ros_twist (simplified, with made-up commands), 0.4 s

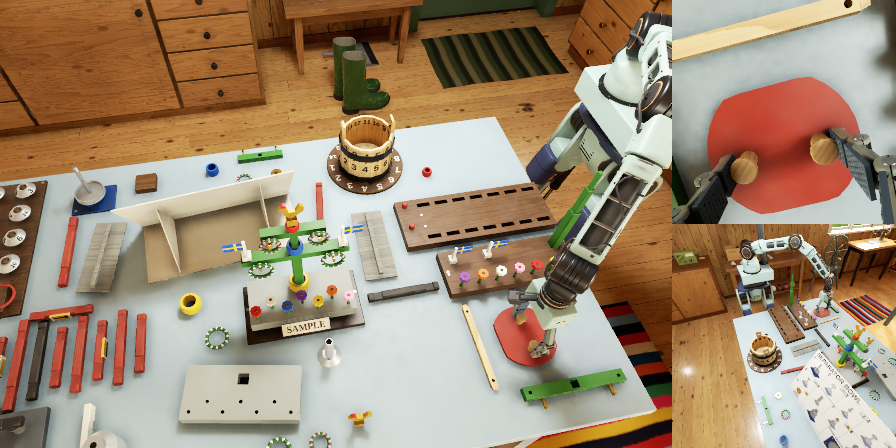R 432 491 6, 0 1 -100, 2 -100 -1, 94. Base. Camera 973 871 1108, -11 -57 -81, -98 19 0

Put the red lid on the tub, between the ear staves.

twist: {linear: {x: 0.018, y: -0.024, z: 0.159}, angular: {x: 0.00, y: 0.00, z: 0.00}}
gripper: {position: 0.085}
cmd_vel: {linear: {x: 0.000, y: 0.000}, angular: {z: 0.000}}
